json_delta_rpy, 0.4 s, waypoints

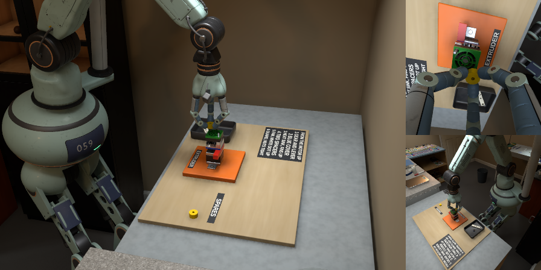R 437 146 142, 0 -1 -100, -100 -8 0, 16, tips 0 -17 146, 14 8 146, -13 8 146. Base. Camera 1110 -698 717, -56 67 -49, 78 63 -3

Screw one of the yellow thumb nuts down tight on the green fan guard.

{"arm": {"position": {"x": -0.3, "y": 0.1, "z": -5.3}, "rotation": {"roll": 0.5, "pitch": -0.2, "yaw": 0.4}, "grip": 0.01, "thumb": {"thumb_x": 0.0, "thumb_y": 10.0, "thumb_z": -5.0}, "index": {"index_x": -13.2, "index_y": -7.4, "index_z": -7.2}, "middle": {"middle_x": 13.0, "middle_y": -7.7, "middle_z": -6.9}}, "base": {"forward": 0.2, "left": 0.0, "turn_left": 0.0}}
